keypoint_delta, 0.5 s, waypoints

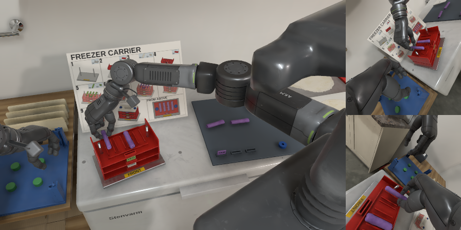R -217 643 581, 1 100 -1, -89 1 -45, 3, tips 16 34 124, 16 60 125, 7 45 63, -10 43 56, -22 42 51. L -335 590 447, 0 100 1, -24 1 -97, 31, tips 15 -24 124, 23 -70 125, 6 -70 125, -10 -40 66, -21 -39 60. Base. Camera 782, 0 69 72, 100 0 0

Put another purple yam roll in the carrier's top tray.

R502529502494500498502500503t501508498i501492497m500500500r500500500l501499500 L502500501498499495500499504t500500500i500500500m500500500r500500499l500500500 B500500500
